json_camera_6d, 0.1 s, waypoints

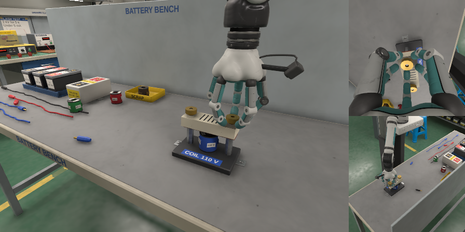R 132 2 444, 1 91 42, -100 -2 7, 41, tips 0 -28 146, 27 -9 146, 17 23 146, -17 23 147, -27 -8 146. Base. Camera 1128, -1 -91 -42
{"arm": {"position": [0.132, 0.002, 0.444], "rotation": [-0.074, 0.422, -0.903, -0.997, -0.024, 0.070], "gripper": 0.041, "thumb": [0.000, -0.028, 0.146], "index": [0.027, -0.009, 0.146], "middle": [0.017, 0.023, 0.146], "ring": [-0.017, 0.023, 0.147], "little": [-0.027, -0.008, 0.146]}, "base": [0.000, 0.000, 0.000]}

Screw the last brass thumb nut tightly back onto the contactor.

{"arm": {"position": [0.133, 0.001, 0.444], "rotation": [-0.089, 0.420, -0.903, -0.996, -0.033, 0.083], "gripper": 0.032, "thumb": [0.000, -0.023, 0.146], "index": [0.022, -0.007, 0.146], "middle": [0.014, 0.019, 0.146], "ring": [-0.013, 0.018, 0.147], "little": [-0.022, -0.007, 0.146]}, "base": [0.000, 0.001, 0.000]}
